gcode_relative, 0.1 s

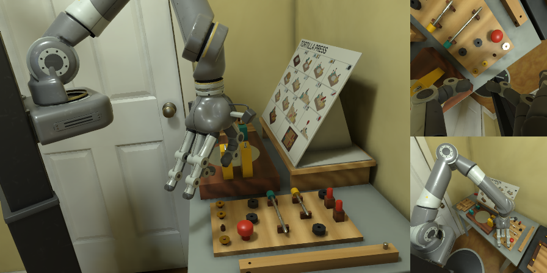R 267 -400 129, 0 1 -100, -98 -21 0, 29, tips 0 -28 158, 30 124 157, 0 25 160, -30 119 162. Base. Camera -100 -926 461, 51 78 -36, 81 -58 -11

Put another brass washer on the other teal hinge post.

G91 G1 X-5.6 Y-4.6 Z-14.5 A0.0 B0.0 C0.0 S29.1
M100 (ring) 0.0 -1.0 0.8
